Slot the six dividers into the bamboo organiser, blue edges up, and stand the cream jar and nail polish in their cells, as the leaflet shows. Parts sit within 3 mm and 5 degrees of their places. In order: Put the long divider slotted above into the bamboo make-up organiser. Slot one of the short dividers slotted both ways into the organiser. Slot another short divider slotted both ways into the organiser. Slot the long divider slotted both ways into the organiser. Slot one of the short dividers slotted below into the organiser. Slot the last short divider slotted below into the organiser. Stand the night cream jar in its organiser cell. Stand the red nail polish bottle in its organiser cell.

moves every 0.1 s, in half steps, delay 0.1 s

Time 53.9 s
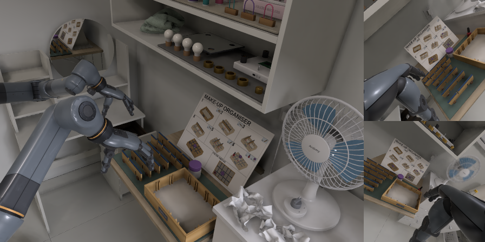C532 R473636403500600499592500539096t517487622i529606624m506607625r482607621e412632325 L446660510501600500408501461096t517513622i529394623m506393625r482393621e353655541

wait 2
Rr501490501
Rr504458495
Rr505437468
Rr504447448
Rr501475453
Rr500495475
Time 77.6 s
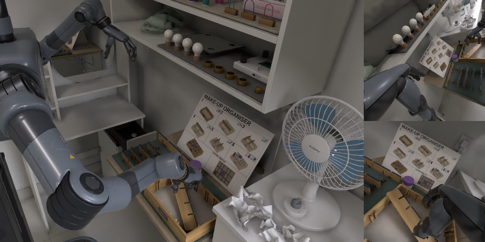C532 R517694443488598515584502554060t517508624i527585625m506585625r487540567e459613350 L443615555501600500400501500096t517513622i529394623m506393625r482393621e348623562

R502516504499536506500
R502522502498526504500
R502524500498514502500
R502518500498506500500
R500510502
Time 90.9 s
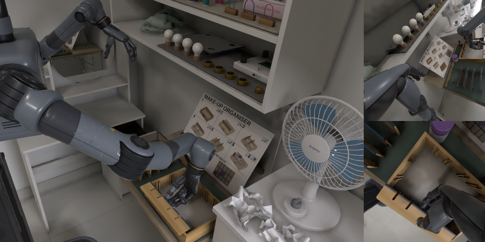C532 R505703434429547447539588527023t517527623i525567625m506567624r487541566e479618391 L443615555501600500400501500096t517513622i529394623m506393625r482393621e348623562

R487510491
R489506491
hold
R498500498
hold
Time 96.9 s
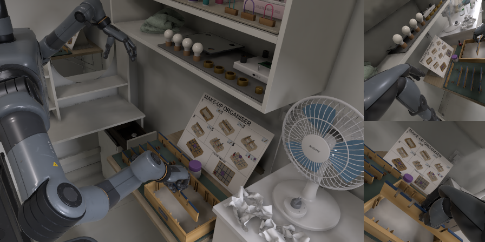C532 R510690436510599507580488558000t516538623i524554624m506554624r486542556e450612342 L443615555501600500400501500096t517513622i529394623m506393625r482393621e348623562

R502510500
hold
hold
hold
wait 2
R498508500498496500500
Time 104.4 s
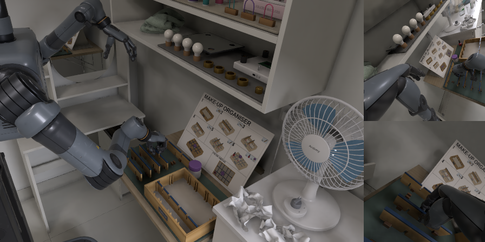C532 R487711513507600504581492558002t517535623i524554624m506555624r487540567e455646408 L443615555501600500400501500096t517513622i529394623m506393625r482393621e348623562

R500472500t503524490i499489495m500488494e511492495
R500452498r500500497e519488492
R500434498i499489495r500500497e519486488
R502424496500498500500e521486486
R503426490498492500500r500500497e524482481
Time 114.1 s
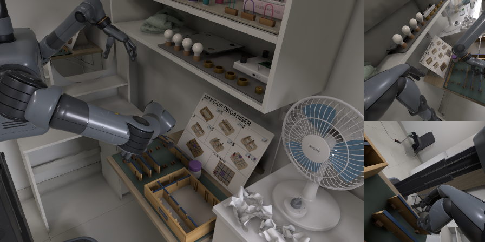C532 R464702489472592527419492442024t517527623i525567624m506567624r487540567e477620417 L443615555501600500400501500096t517513622i529394623m506393625r482393621e348623562

R499528506m500496500
R498534504t500503500i500497500m500495500
R500528502i500497500
R500518500m500495500
R500512500t500503500i500497500m500495500
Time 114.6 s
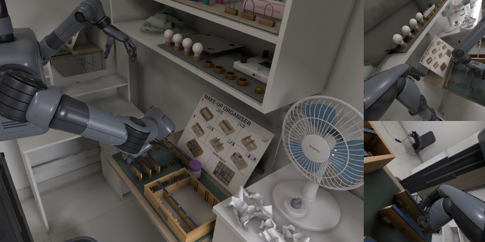C532 R464709490472592527419492442013t517531623i525562624m506560624r487540567e474623421 L443615555501600500400501500096t517513622i529394623m506393625r482393621e348623562

Ri500497500m500495500
R500502500t500503501i500497501m500495500
Rt500503501i500497501m500495500
Rt500503500i500496500m500500499
R500500498t500503500i499494500m500501500
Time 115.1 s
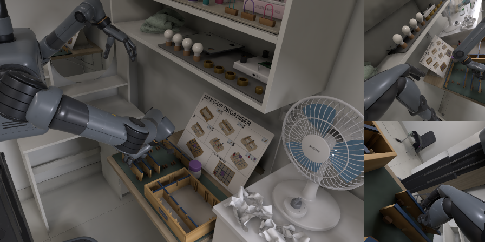C532 R463711490472592527419492442005t517534624i525558625m506553625r487540567e473624422 L443615555501600500400501500096t517513622i529394623m506393625r482393621e348623562

Rt500502500m500499500
R500498500t501510497i500496498m500493498r500500499
R500486500t502519493i499492496m500488495r500500497
R500470500t503527488i499489494m500486492
R500448500t503525489r500500497e522474482
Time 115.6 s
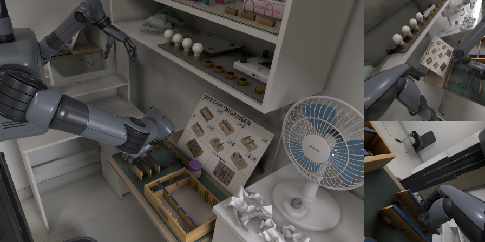C532 R463709490472592527419493442000t517537623i524554624m506553625r487540565e473624421 L443615555501600500400501500096t517513622i529394623m506393625r482393621e348623562

R500430498i499489495m500486492r500500497e527464475
R505422493498504500500i499488495r500500497
R513426487496510500500r500500497
R527450473494522499500
R538476462492530499500r500501497
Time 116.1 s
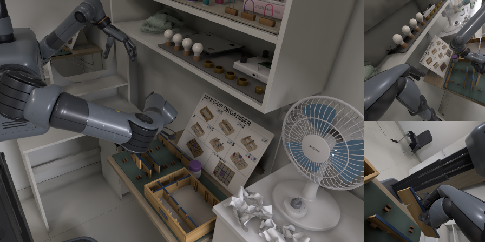C532 R466690488475593527416492447000t517538623i524554624m506553625r487541560e480615413 L443615555501600500400501500096t517513622i529394623m506393625r482393621e348623562

R543492455492534499500
R545498455494536499500e508482441
R543500455494536499500t503523490m500486492r500501498
R543500455494536499500
R543500455496536496500
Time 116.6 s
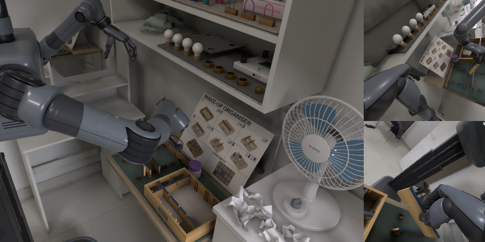C532 R478689476486595528403492478000t517538623i524554624m506553625r487542557e483611397 L443615555501600500400501500096t517513622i529394623m506393625r482393621e348623562

R543500455498536496500
R543500455498536498500
R543500455498536498500
R543500455500536498500
R544500457502536496500e488478449
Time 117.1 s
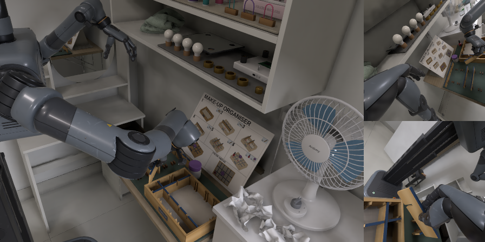C532 R490689464498596528401494513000t517538623i524554624m506553625r486542556e481608382 L443615555501600500400501500096t517513622i529394623m506393625r482393621e348623562

R541500455502536496500
R543498455502536498500
R543500455504536498500
R544502457504536498500
R544500457504536498500
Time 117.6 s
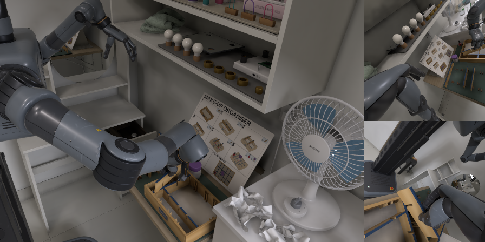C532 R503689452511595528411496546000t517538623i524554624m506553625r486542556e477604368 L443615555501600500400501500096t517513622i529394623m506393625r482393621e348623562

R543500455506536497500
R543500455508536497500
R541500455508536497500e480486468
R542504457508534497500e481488472
R538510462508530497500e484498480
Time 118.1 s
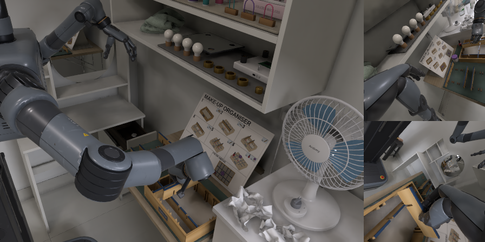C532 R515689440523593528432495573000t517538623i524554624m506553625r486542556e471601358 L443615555501600500400501500096t517513622i529394623m506393625r482393621e348623562

R525518473506522497500
R515520486504512498500
R504516496
R502508498
R500504500
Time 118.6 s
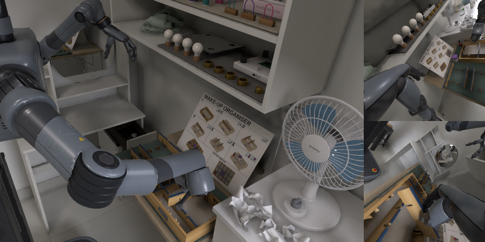C532 R520693436528592528442492581000t517538623i524554624m506553625r486542556e468602355 L443615555501600500400501500096t517513622i529394623m506393625r482393621e348623562

hold
Rm500485492r500501500
hold
hold
R498500500498494496500
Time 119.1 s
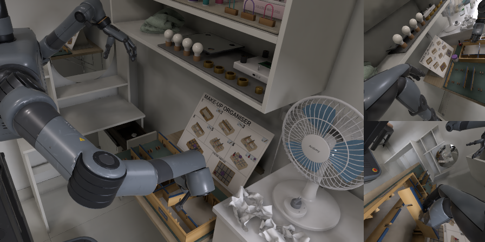C532 R520694436528592528442493581000t517538623i524555624m506552625r486543556e468603355 L443615555501600500400501500096t517513622i529394623m506393625r482393621e348623562

R496504500497488492500
R496510500497486490500
R496516500497486492500
R498520502498492496500
R498524500
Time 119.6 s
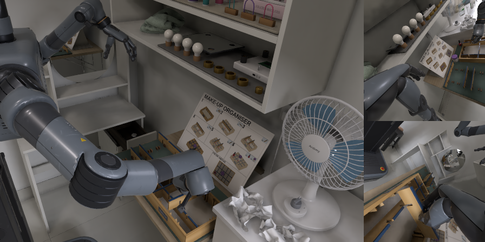C532 R520696436530591529433498574000t517538623i524555624m506552625r486543556e469604356 L443615555501600500400501500096t517513622i529394623m506393625r482393621e348623562

R500524498
R500524500
R500524500
R500524500
R500524500
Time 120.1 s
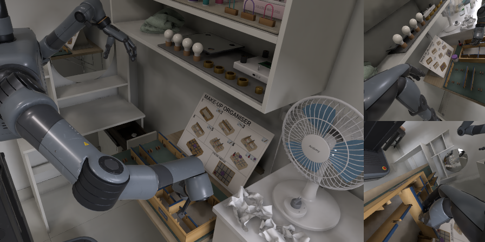C532 R520702436530591529433499574000t517538623i524554624m506552625r486543556e469608359 L443615555501600500400501500096t517513622i529394623m506393625r482393621e348623562

R500524500e503510510
R500522500e503508510
R500518500m500485491e503506508
R500514498e498510504
R500508500e498506502
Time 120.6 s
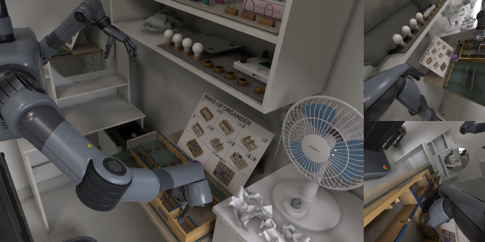C532 R520709436530591529433499574000t517538623i524554624m506552625r486543556e470611361 L443615555501600500400501500096t517513622i529394623m506393625r482393621e348623562

hold
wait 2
Rt502518493i499491496m500488493
R500502498t501506498i500497499m500496498
Rt500499500i500501500m500501500
Rt500499500
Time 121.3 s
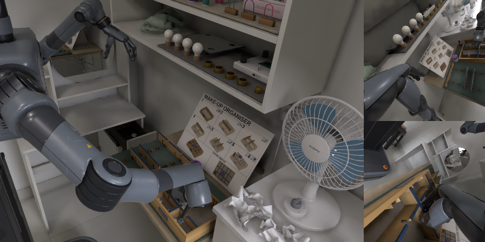C532 R520709436531591529433499574000t517538623i524554624m506552625r486543556e470612361 L443615555501600500400501500096t517513622i529394623m506393625r482393621e348623562

Rt500499500i500502500m500502500
R500498500t500498500i500502500m500502500
R500486500t500495500i501506500m500507500r500499502
R500472500t500490500i501510500m500513500r500499505
R500454500t500492500m500511500r500499505
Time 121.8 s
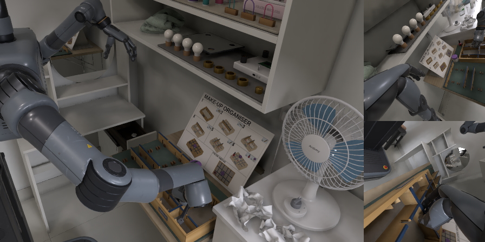C532 R520709436530591529433499574005t517535623i524557624m506555625r486543556e469611361 L443615555501600500400501500096t517513622i529394623m506393625r482393621e348623562

R500438504500502500500t500495500r500499505
R496436523502510504500t500499500r500499505
R495444543503520510500r500499504e508470497
R492466557505526513500r500499503e513480509
R491486563506530515500
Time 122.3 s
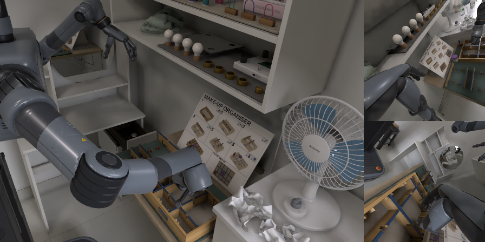C532 R519694440530591527440496580024t517526623i525567624m506567625r487541565e470603357 L443614555501600500400501500096t517513622i529394623m506393625r482393621e348623562

R489498568506534515500
R491498567504534516500r500500501
R489498568503534514500
R491500565503532512500e530478539
R491500551503524510500e528472537
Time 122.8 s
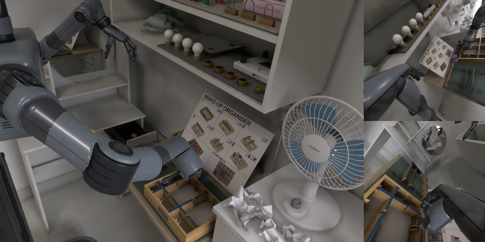C532 R516692458525594522468486594024t517526623i525567624m506567625r487540567e475601363 L443615555501600500400501500096t517513622i529394623m506393625r482393621e348623562

R495500533503518506500e521472528
R496500523502514504500e519472526
R496500523502512504500e514488519
R497498525501512506500e501514506
R490500535501516508500e483560490
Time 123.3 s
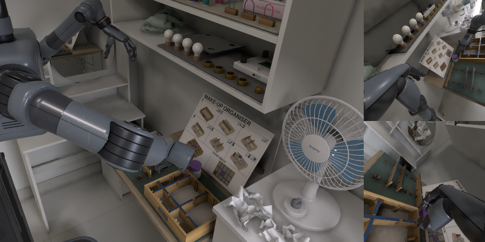C532 R515692468522595520486483597024t517526623i525567624m506567625r487540567e480595372 L443615555501600500400501500096t517513622i529394623m506393625r482393621e348623562

R489500551503526510500e466604486
R495498561503534510500e460616500
R497498563503538510500
R495498565501538510500
R493500565501538510500
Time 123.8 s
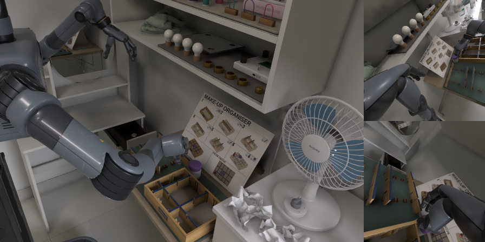C532 R512692482518597516511481598024t517526623i525567624m506567625r487540567e473618373 L443614555501600500400501500096t517513622i529394623m506393625r482393621e348623562

R493498567501536510500
R493500567501536510500
R491500567499536510500
R491500567499538508500
R491500567499536508500
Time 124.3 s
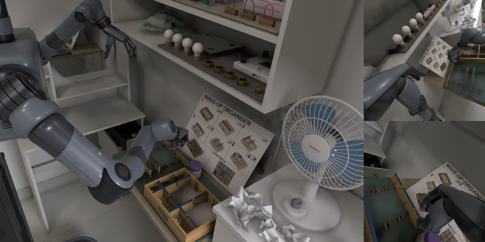C532 R510692498513598512542484589024t517526623i525567624m506567625r487540567e466636389 L443615555501600500400501500096t517513622i529394623m506393625r482393621e348623562

R489500568499536508500e481522585
R489502568497536508500
R489508568497536508500
R490520559497532506500e487496584
R493536547496524504500e487492568
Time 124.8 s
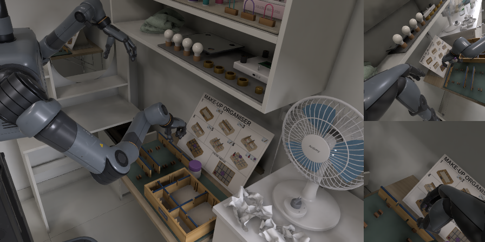C532 R507693518507600506573491568024t517526623i525567624m506567625r487540567e459642412 L443615555501600500400501500096t517513622i529394623m506393625r482393621e348623562

R497540528498514502500e485496546
R497532510500506500500
R498520500
R498512498
R500506500
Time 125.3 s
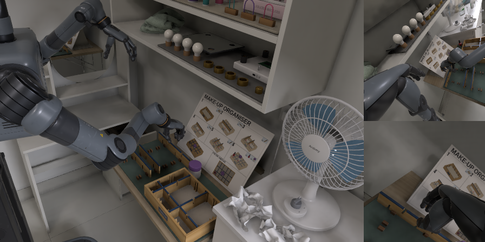C532 R506701525506600504581493558024t517526623i525567624m506567625r487540567e456641423 L443615555501600500400501500096t517513622i529394623m506393625r482393621e348623562

hold
hold
hold
hold
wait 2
R500510500t500502500i500498500m500496499
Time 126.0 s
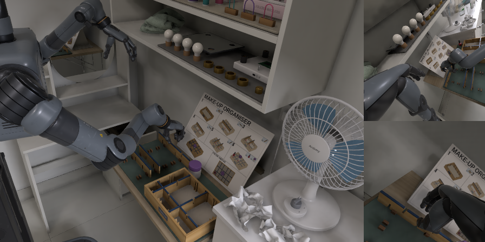C532 R506702525506600504581493558024t517526623i525567624m506567625r487540567e456641423 L443615555501600500400501500096t517513622i529394623m506393625r482393621e348623562

R500520500t500505500i500496500m500494499
R498530498500502498500m500495500
R498534498t500504500i500496500m500496500
R498528500t500504500i500496500m500496500
R500518500i500496500m500495500
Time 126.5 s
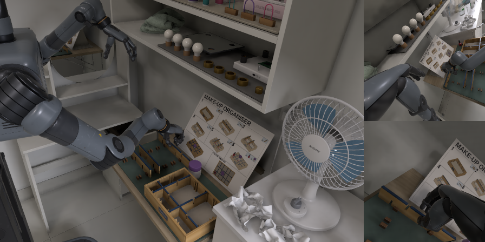C532 R506708524507600504581492557015t517531623i525563624m506562625r487540567e454642425 L443615555501600500400501500096t517513622i529394623m506393625r482393621e348623562

R500512500t500504500i500496500m500495500
R500508500t500504500i500496500m500495500
Rt500504500i500496500m500495500
Rt500504500i500495500m500495500
Rt500499500i500495500m500501500
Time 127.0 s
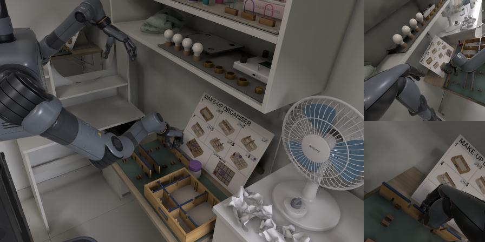C532 R506711525507600504581492558004t517536624i524557625m506555625r487540567e453642426 L443615555501600500400501500096t517513622i529394623m506393625r482393621e348623562

Rt500502499i500499500m500498499
Rt501512496i500497498m500494497r500500498
R500498500t503522492i499493496m500489495r500500497
R500488500t504527489i499489495m500487493
R500472498t504525489r500500497
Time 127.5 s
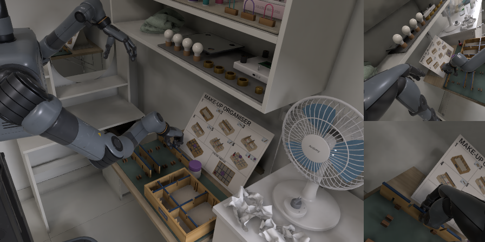C532 R506711525507600504581492558000t516537623i524554624m506554625r487540565e453642426 L443615555501600500400501500096t517513622i529394623m506393625r482393621e348623562

R500452498i499488495r500500497
R500434500m500486493e520492484
R500424500t503523490r500500497e524488483
R501426492
R508440465
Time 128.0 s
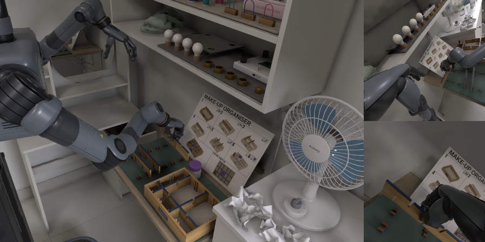C532 R506699525507600504581492557000t517539623i524555624m506554625r487540562e457641422 L443615555501600500400501500096t517513622i529394623m506393625r482393621e348623562

R515458436r500501497
R519478413
R522494403
R521502399e502502409
R521500399r500501499
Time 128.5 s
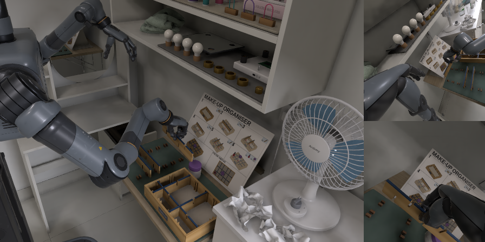C532 R509687507507600504581492557000t517539623i524555624m506553625r487541557e460643404 L443615555501600500400501500096t517513622i529394623m506393625r482393621e348623562

R521500401
R521500399
R521500399
R521502399
R521500399e487470419
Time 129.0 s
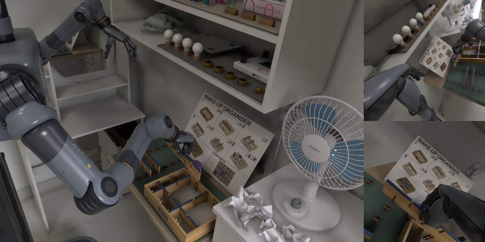C532 R516687480507600504581492558000t517539623i524555624m506553625r486542557e458641380 L443615555501600500400501500096t517513622i529394623m506393625r482393621e348623562

R521500399
R519500401
R518504408500498502500
R516512426
R513522448
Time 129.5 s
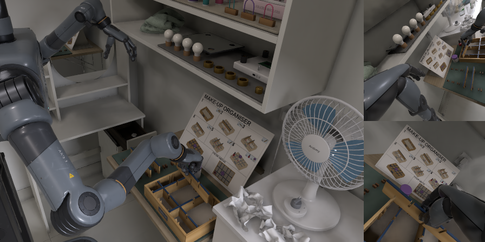C532 R521687455506600504581492558000t517539623i524555624m506553625r486542556e453632359 L443615555501600500400501500096t517513622i529394623m506393625r482393621e348623562

R505526473
R503520490
R500514498
R500508500
hold
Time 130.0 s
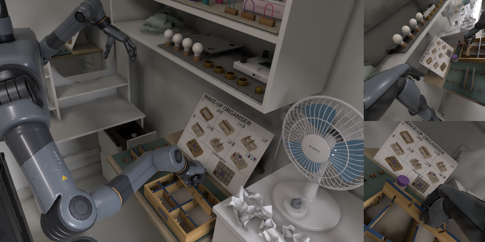C532 R523693446506600504581493558000t517539623i524555624m506553625r486542556e450631356 L443615555501600500400501500096t517513622i529394623m506393625r482393621e348623562

hold
hold
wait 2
R500504500500494496500
R498510500497488494500
R498518500498490496500
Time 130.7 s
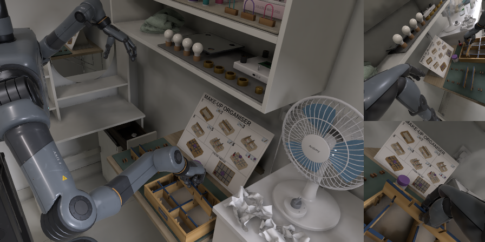C532 R523693446507600504580492560000t517539623i524555624m506553625r486542556e450631356 L443615555501600500400501500096t517513622i529394623m506393625r482393621e348623562

R500524500
R500526502500498500500
R500526500
R500526500
R498528500
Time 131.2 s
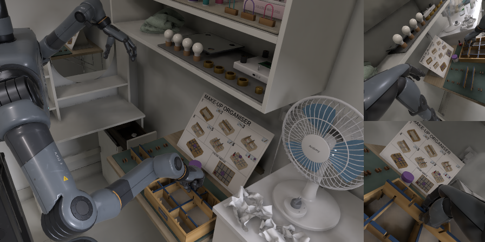C532 R523700446508600503576492564000t517539623i524555624m506553625r486542556e450633357 L443615555501600500400501500096t517513622i529394623m506393625r482393621e348623562

R498526500
R500526500
R500524500
R500522500
R500514500
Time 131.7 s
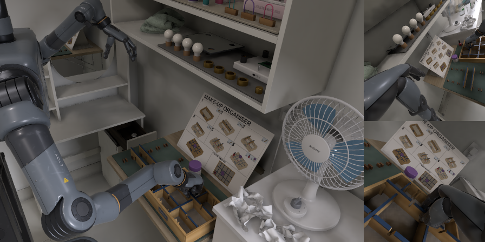C532 R523707446508600503576492564000t517539623i524555624m506553625r486542556e449636360 L443615555501600500400501500096t517513622i529394623m506393625r482393621e348623562

R500508500
hold
hold
hold
Rt502517493i499490496m500490494
Rt501506498i500497499m500496498
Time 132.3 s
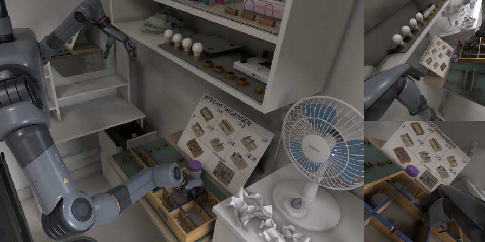C532 R523709446508600503576492564000t517539623i524555624m506553625r486542556e448637361 L443615555501600500400501500096t517513622i529394623m506393625r482393621e348623562

Rt500499500i500501500m500501500
Rt500499500i500502500
Rt500499500i500502500m500502500
R500498500t500498500i500502500m500502500
R500488500t500495500i501505500m500507500r500499502e505490493
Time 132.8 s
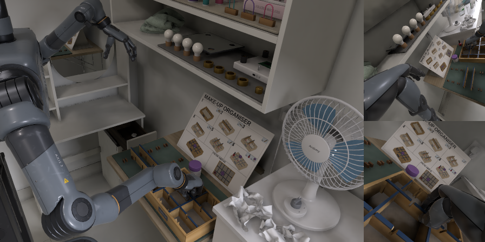C532 R523709446508600503576492564004t517536623i524557624m506556625r486542556e448637361 L443615555501600500400501500096t517513622i529394623m506393625r482393621e348623562

R500472500t500489500i501510500m500512499r500499505e509484487
R498452502t500492500i501508500r500499505e510478483
R491438511m500506500r500499506
R476446535500502500500i500502500r500499505
R458462559r500499504
